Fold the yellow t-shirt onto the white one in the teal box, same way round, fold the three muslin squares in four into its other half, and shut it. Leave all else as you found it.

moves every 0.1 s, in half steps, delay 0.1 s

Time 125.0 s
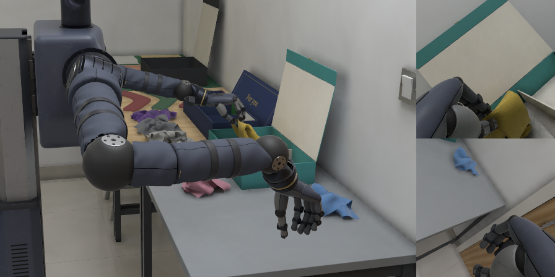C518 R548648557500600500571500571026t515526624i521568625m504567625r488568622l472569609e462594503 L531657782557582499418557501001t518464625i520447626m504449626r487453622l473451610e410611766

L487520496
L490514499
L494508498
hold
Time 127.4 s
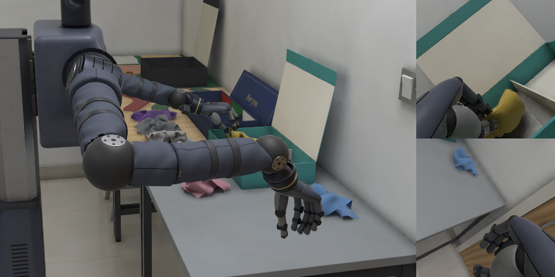C518 R548648557500600500571500571026t515526624i521568625m504567625r488568622l472569609e462594503 L526665780554584501416554499001t518464625i520447626m504449626r487453622l473451610e407612766

L488518498500496506500
L490516497
L494510498499498504500
L496506499499500502500
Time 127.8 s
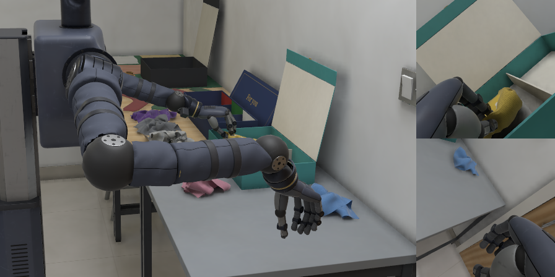C518 R548648557500600500571500571026t515526624i521568625m504567625r488568622l472569609e462594503 L524669780551586502414551497001t518464625i520447626m504449626r487453622l473451610e406611766

hold
hold
L500498500
Lm501506497
L502498501t499487495i500507497m500500498r500495500l498495500
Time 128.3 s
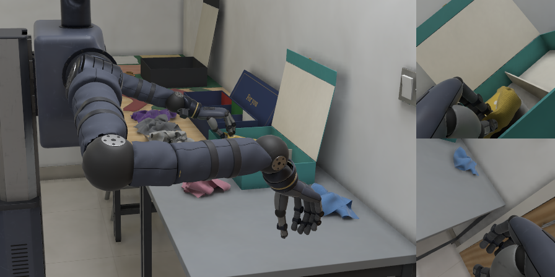C518 R548648557500600500571500571026t515526624i521568625m504567625r488568622l472569609e462594503 L524669780550586502414550497001t518464625i520447626m504449626r487453622l473451610e406611766

L504496501t498500498i501492500m500490499r500489500l498486501
L506496500t497510499i501486499m500487499r500478502l499479500
L504496499t497512500i500483500m500485500r500484500l501486500
L504496501t498511500i500490499m500491500l501493499
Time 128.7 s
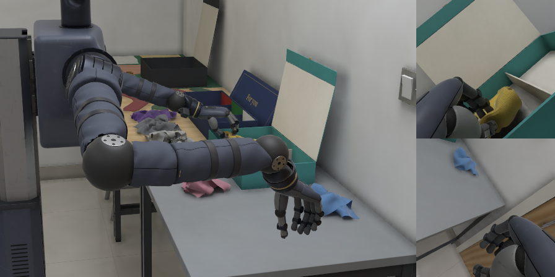C518 R548648557500600500571500571026t515526624i521568625m504567625r488568622l472569609e462594503 L525668780550586502414550497022t515471624i521434626m504435625r487434623l471432610e407610767

L504496501t500504500i500497499l501498499
L504496499i500501500
L504496499t500499500r500499500
L504496501
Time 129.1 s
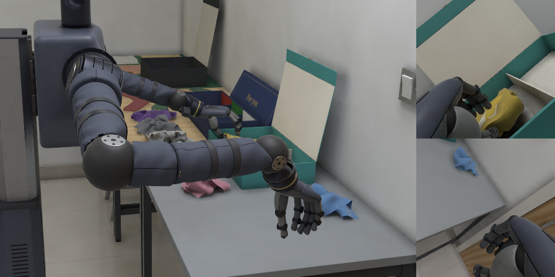C518 R548648557500600500571500571026t515526624i521568625m504567625r488568622l472569609e462594503 L526667780550586502414550497029t515475624i521431626m504431625r487432622l472430609e408610767

L504496501
hold
hold
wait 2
Le499508498
